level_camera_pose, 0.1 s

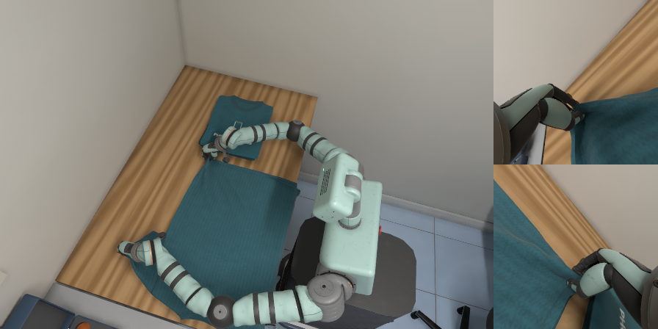R -100 1238 847, 1 100 0, -96 1 29, 0, tips 14 36 102, 18 49 105, 3 48 105. L -365 1223 417, -18 98 6, 94 19 -27, 0, tips 16 -40 102, 18 -51 106, 3 -43 103. Base. Camera 2061, 4 83 55, 100 -5 0
R475809462501600500404501529000t500500500i500500500m500500500 L409806354482598506594519473000t500500500i500500500m500500500 B500500500

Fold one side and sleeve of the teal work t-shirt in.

R471809463500600500404500529000t503527484i499477488m501490494 L405805355471595509591530473000t501474484i498526487m501507496
